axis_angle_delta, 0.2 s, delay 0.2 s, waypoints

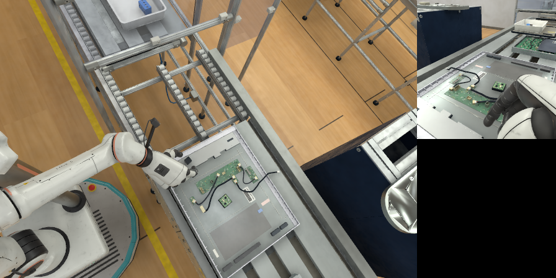R 55 594 76, -14 54 -83, 97 25 0, 31, tips 22 30 177, 21 104 178, 9 61 105, -14 57 94, -30 56 85. Camera 241 403 1000, -22 31 -92, 52 84 16

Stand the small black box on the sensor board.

position: -0.2 0.4 -1.0; rotation: 0.69 -0.12 -0.72 0.3; gripper: 1.9; thumb: 0.0 1.1 0.0; index: 0.0 -0.9 0.0; middle: 0.0 0.0 0.0; ring: 0.0 0.0 0.0; little: 0.0 0.0 0.0
